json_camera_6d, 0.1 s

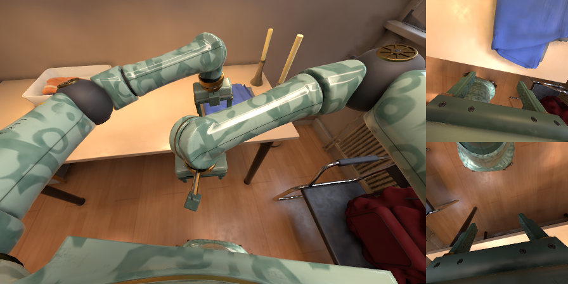R -29 99 427, -3 48 88, -99 7 -7, 90. L 6 -105 538, 8 52 85, 99 -15 1, 90. Base. Head 5 55. Camera 551, 0 -57 -82
{"right": {"position": [-0.029, 0.099, 0.427], "rotation": [0.100, 0.873, -0.477, -0.995, 0.074, -0.072], "gripper": 0.090}, "left": {"position": [0.006, -0.105, 0.538], "rotation": [-0.133, -0.841, 0.524, 0.988, -0.153, 0.006], "gripper": 0.090}, "base": [0.000, 0.000, 0.000], "head": [0.089, 0.961]}

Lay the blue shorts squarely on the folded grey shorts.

{"done": true}
